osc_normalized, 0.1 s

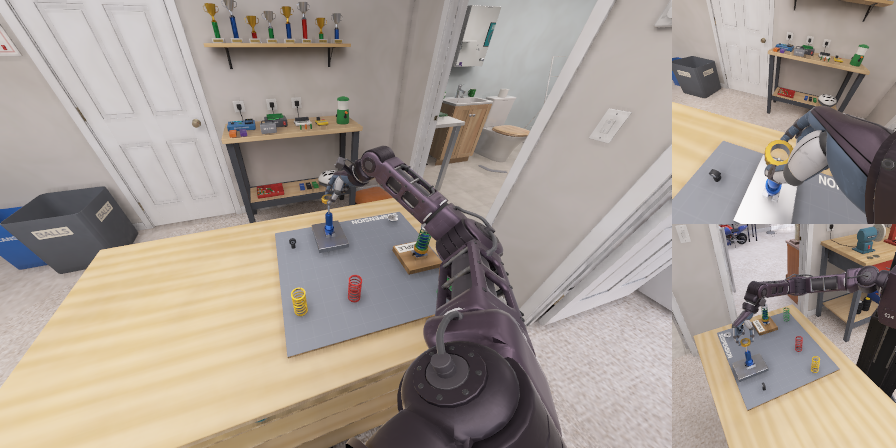R 559 -430 172, 26 46 -85, 86 -50 0, 23, tips 14 15 104, 12 63 105, 5 38 55, -9 35 48, -19 35 44. Base. Head -42 38. Camera 115 -61 526, 58 -52 -62, -67 -74 0

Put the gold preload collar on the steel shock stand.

[0.001, 0.001, -0.079, 0.000, 0.000, 0.000, 0.82, 0.000, 0.000, 0.000, 0.000, 0.000, 0.000, 0.000, 0.000, 0.000, 0.000, 0.000, 0.000, 0.000, 0.000, 0.000, 0.000, 0.000, 0.000, 0.000, 0.000]
